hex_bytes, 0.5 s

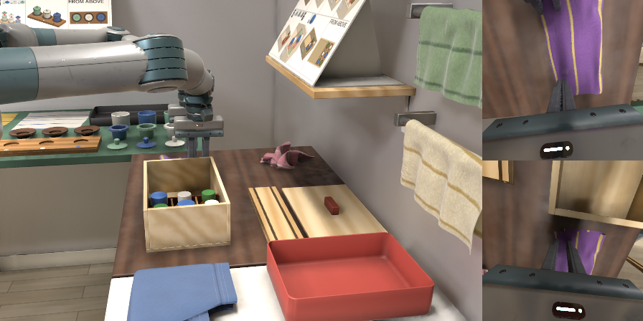R -117 514 1249, -3 100 -1, -98 -3 -19, 21. L -150 518 1407, 0 100 0, -98 0 -18, 2. Base. Camera 532, 0 35 94, 100 0 0

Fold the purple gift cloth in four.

8098468068337F87FDAFF800800800800800800F8E800800800
